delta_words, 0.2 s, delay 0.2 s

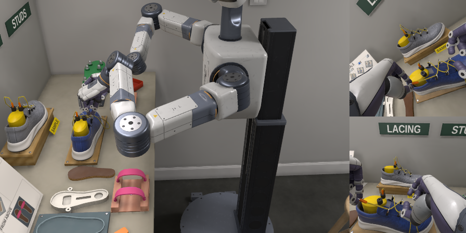R -333 703 1220, -37 73 -58, -93 -32 20, 7, tips 18 31 106, 18 63 108, 6 43 74, -10 40 66, -21 39 60. L -313 687 1095, -10 100 -2, 98 10 16, 0, tips 15 -38 124, 16 -53 126, 7 -44 69, -10 -41 61, -21 -40 55. Base. Camera 870, -1 54 84, 100 1 0

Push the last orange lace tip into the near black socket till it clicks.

R left 2 up 24 away 17 ccw 3 tipright 4t500500500i500500500m500500500r500500500l501500499 L right 15 up 63 near 78 tipnear 1 ccw 2 tipright 3 open 1t500496499i501506498m500500500r500500500l501501501 B500500500
